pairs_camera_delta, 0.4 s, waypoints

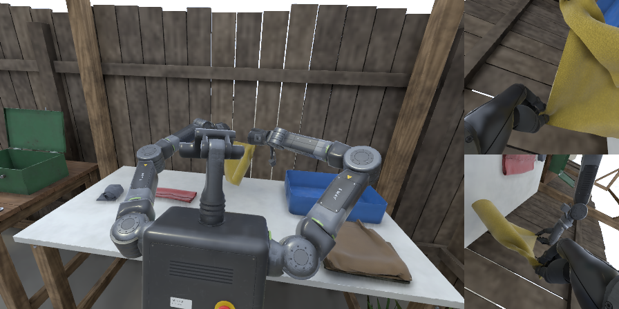R 127 -69 1055, 22 -6 97, -97 -9 21, 0, tips 16 45 124, 23 55 127, 3 48 124, -13 47 122, -27 49 109. L -41 -90 1229, 6 47 88, -84 51 -21, 0, tips 17 -40 124, 24 -52 126, 2 -46 126, -13 -47 121, -28 -49 109. Base. Camera 641, 4 -94 -35

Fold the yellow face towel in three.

R: position x=+1 y=+1 z=+1 rotation rx=+5.9 ry=+0.1 rz=-13.9 thumb thumb_x=+4 thumb_y=+34 thumb_z=-20 index index_x=-4 index_y=-25 index_z=-12 middle middle_x=+2 middle_y=-7 middle_z=-4 ring ring_x=+0 ring_y=+0 ring_z=+0 little little_x=+0 little_y=+0 little_z=+0 | L: position x=+0 y=+1 z=+1 thumb thumb_x=+1 thumb_y=-28 thumb_z=-14 index index_x=-4 index_y=+18 index_z=-9 middle middle_x=+2 middle_y=+7 middle_z=-4 ring ring_x=+0 ring_y=+0 ring_z=+0 little little_x=+0 little_y=+0 little_z=+0 | base forward=+0 left=+0 turn_left=+0.0
